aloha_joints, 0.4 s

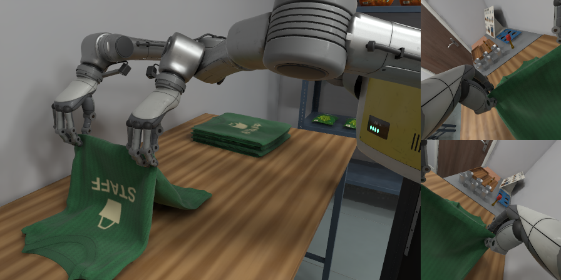R joints 75 58 -60 76 94 -61 -10, 797 -292 192, 0 0 -100, 75 66 0, 4, tips 17 43 133, 25 63 135, 6 64 136, -11 57 131. L joints 107 13 -90 84 79 -98 132, 649 -127 193, 0 0 -100, -75 -67 0, 7, tips 18 -44 133, 24 -66 135, 6 -67 135, -11 -62 132. Torso joints 653. Base. Camera 702 514 475, -27 -89 -36, -96 29 0
[1.864, 0.222, -1.565, 1.460, 1.382, -1.719, 2.305, 0.06, 0.018, -0.044, 0.133, 0.024, -0.066, 0.135, 0.006, -0.067, 0.135, -0.011, -0.062, 0.132, 1.316, 1.009, -1.045, 1.323, 1.648, -1.066, -0.171, 0.04, 0.017, 0.043, 0.133, 0.025, 0.063, 0.135, 0.006, 0.064, 0.136, -0.011, 0.057, 0.131, 0.653, 0.000, 0.000, 0.000]

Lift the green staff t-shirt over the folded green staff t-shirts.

[1.887, 0.249, -1.543, 1.443, 1.396, -1.735, 2.256, 0.00, 0.019, -0.056, 0.128, 0.023, -0.056, 0.132, 0.006, -0.063, 0.133, -0.011, -0.062, 0.132, 1.370, 0.976, -1.040, 1.262, 1.660, -1.109, -0.182, 0.00, 0.018, 0.057, 0.128, 0.023, 0.052, 0.131, 0.006, 0.058, 0.133, -0.011, 0.057, 0.131, 0.658, 0.000, 0.000, 0.000]
